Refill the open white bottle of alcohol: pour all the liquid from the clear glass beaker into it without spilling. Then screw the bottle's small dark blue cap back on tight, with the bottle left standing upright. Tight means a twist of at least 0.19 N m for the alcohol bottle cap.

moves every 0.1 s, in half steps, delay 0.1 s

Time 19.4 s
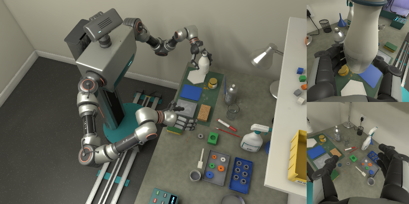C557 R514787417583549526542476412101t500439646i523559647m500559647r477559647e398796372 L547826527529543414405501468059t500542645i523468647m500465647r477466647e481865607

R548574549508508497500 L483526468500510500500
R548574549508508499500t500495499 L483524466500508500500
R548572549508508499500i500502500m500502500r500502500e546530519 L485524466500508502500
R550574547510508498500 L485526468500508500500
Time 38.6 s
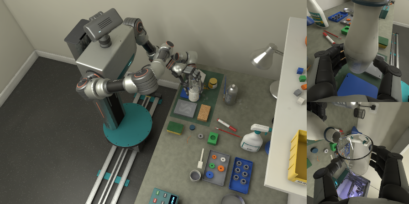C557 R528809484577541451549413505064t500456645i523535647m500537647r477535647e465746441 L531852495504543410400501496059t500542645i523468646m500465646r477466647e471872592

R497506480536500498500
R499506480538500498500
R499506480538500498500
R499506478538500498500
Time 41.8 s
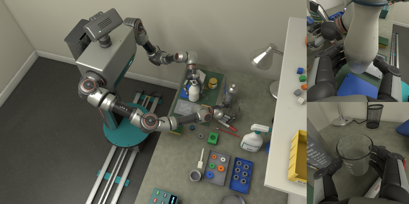C557 R587870466591539516516502401064t500456645i523535647m500537647r477535647e462818426 L531852495504543410400501496059t500542645i523468646m500465646r477466647e471872592

R498502500
hold
hold
R500502500t500518498i500490498m500490499r500490498
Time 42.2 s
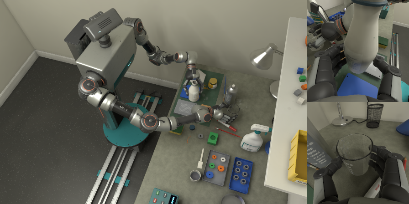C557 R587870466591539516516502401064t500456645i523535647m500537647r477535647e462819426 L531852495504543410400501496059t500542645i523468646m500465646r477466647e471872592

Rt500506500i500497500m500497500r500497500
Rt500499500i500501500m500501500r500501500
Rt500499500i500502500m500501500r500501500
Rt500499500i500502500m500502500r500502500
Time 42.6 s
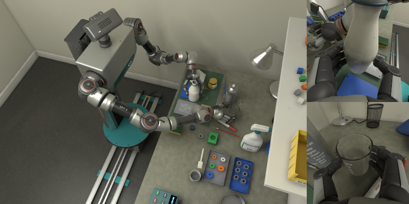C557 R587870466591539515516502401066t500454645i523536647m500538647r477536647e462819426 L531852495504543410400501496059t500542645i523468646m500465646r477466647e471872592

Rt500498500i500503500m500503500r500502500
Rt500495500i500507500m500507500r500508500
Rt500492500i500511500m500509500r500511500
Rt500495500r500510500
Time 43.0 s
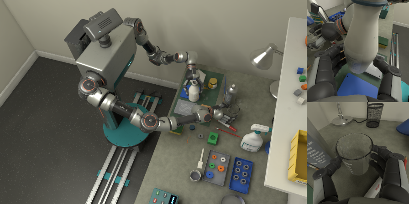C557 R587871466591540516516502401072t500452645i523539647m500541647r477539647e462819426 L531852495504543410400501496059t500542645i523468646m500465646r477466647e471872592

Rt500499500
Rt500502500
hold
R498500500
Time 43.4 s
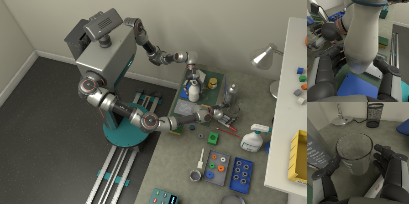C557 R587871466591540516516502401082t500448645i523548647m500548647r477549647e462819426 L531852495504543410400501496059t500542645i523468646m500465646r477466647e471872592

R490496498
R477490496
R456480493
R441476487
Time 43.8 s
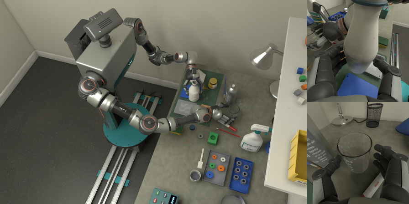C557 R585870465590540515516502401081t500449645i523548647m500548647r477549647e460821423 L531852495504543410400501496059t500542645i523468646m500465646r477466647e471872592

R439478485495494507500
R445484486488486516500e487440441
R451492487485482521500e502412451
R457496486484480525500e509412466
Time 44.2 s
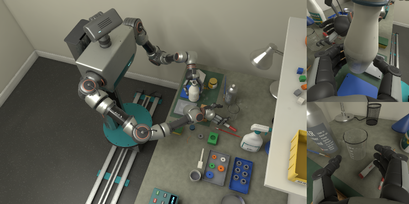C557 R572865463588545518520499402081t500449645i523548647m500548647r477549647e452818410 L531852495504543410400501496059t500542645i523468646m500465646r477466647e471872592

R459496484484480527500e506418475
R459496482484480525500e503428479
R459496484482480525500
R461496486482480525500
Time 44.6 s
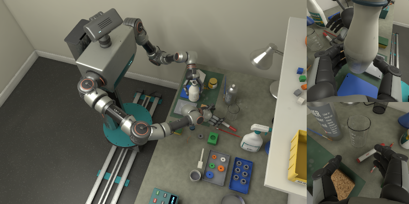C557 R562865460575562523535492407081t500449645i523548647m500548647r477549647e453801403 L531852495504543410400501496059t500542645i523468646m500465646r477466647e471872592

R461496486484480525500
R459496486484480527500
R460494488484480525500
R460496488484480525500
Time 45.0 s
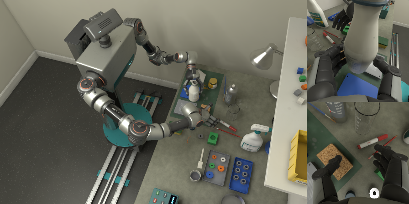C557 R553865457558578523550488414081t500449645i523548647m500548647r477549647e452795401 L531852495504543410400501496059t500542645i523468646m500465646r477466647e472872592

R462496488482480525500
R461496486482480525500
R460496488484480525500
R460496488484480525500
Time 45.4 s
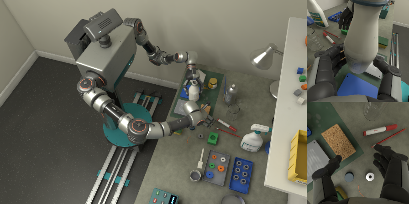C557 R544864454539590520565488425081t500449645i523548647m500548647r477549647e452791400 L531852495504543410400501496059t500542645i523468646m500465646r477466647e472872592

R462498488482480525500
R462498488482480525500
R462498488482482525500
R462498488484482525500
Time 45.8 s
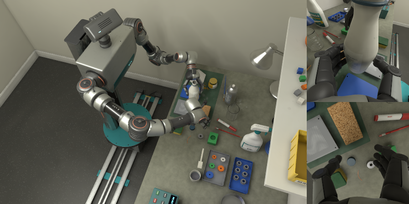C557 R534864451519597512578493437081t500449645i523548647m500548647r477549647e454787402 L531852495504543410400501496059t500542645i523468646m500465646r477466647e472872592

R466498491485484521500
R475498494488488516500
R483500495492492511500
R490500498495494507500
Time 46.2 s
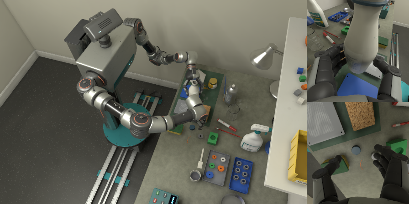C557 R527863449503600503585499447081t500449645i523548647m500548647r477549647e456784405 L531852495504543410400501496059t500542645i523468646m500465646r477466647e472872592

hold
R498500500
hold
hold
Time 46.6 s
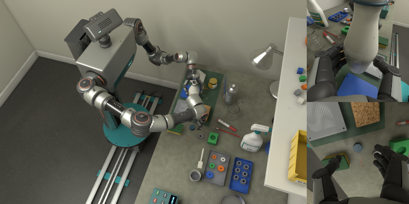C557 R525864448500600501586500450081t500449645i523548647m500548647r477549647e457784406 L531852495504543410400501496059t500542645i523468646m500465646r477466647e472872592

R500504500t500504500i500497500m500498500r500497500
R500508500t500506500i500495500m500496500r500495500
R500518498
R500526498i500495500m500496500r500495500
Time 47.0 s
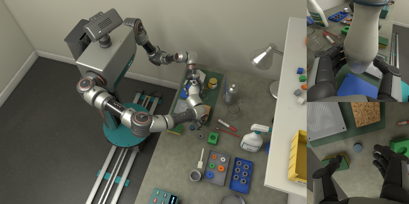C557 R525864448500600501586500450078t500452645i523546647m500547647r477547647e457784406 L531852495504543410400501496059t500542645i523468646m500465646r477466647e472872592

R500528498i500495500m500496500r500495500
R500528498i500495500m500495500r500495500
R498528500498500500500t500502500i500495500m500495500r500495500
R498528500t500504500i500495500m500495500r500495500
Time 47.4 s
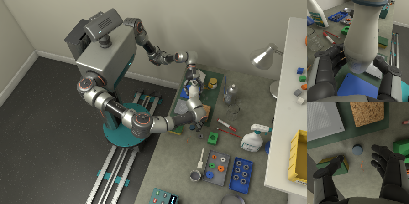C557 R525870448500600501586500450070t500455645i523541647m500542647r477541647e457788406 L531852495504543410400501496059t500542645i523468646m500465646r477466647e472872592

R500526500t500505500i500495500m500495500r500495500e503506506
R500524500t500505500i500495500m500495500r500495500
R500520500t500505500i500495500m500495500r500495500
R500516500t500505500i500495500m500495500r500495500
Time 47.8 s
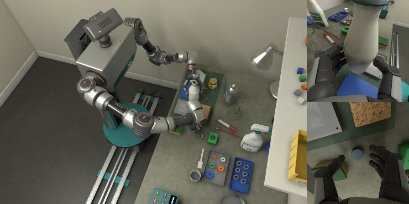C557 R525876448500600500586500450060t500459645i523535647m500537647r477536647e458790408 L531852495504543410400501496059t500542645i523468646m500465646r477466647e471872592

R500510500t500505500i500495500m500495500r500495500
Rt500505500i500495500m500494500r500495500
R500502500t500505500i500495500m500494500r500495500
Rt500505500i500495500m500494500r500495500
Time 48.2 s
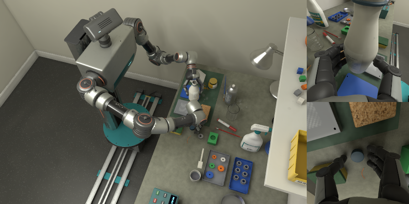C557 R525879448500600500586500450050t500464645i523530647m500531647r477530647e458791408 L531852495504543410400501496059t500542645i523468646m500465646r477466647e471872592

Rt500505500i500495500m500494500r500495500
Rt500505500i500495500m500494500r500495500
Rt500505500i500495500m500494500r500495500
Rt500505500i500495500m500494500r500495500
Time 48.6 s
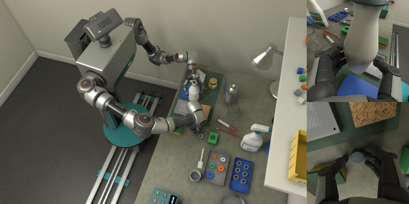C557 R525879448500600500586500450038t500469645i523524647m500524647r477525647e458792408 L531852495504543410400501496059t500542645i523468646m500465646r477466647e471872592

Rt500505500i500495500m500494500r500495500
Rt500505500i500495500m500494500r500495500
Rt500500499i500495500m500499499r500495500
Ri500495500r500495500
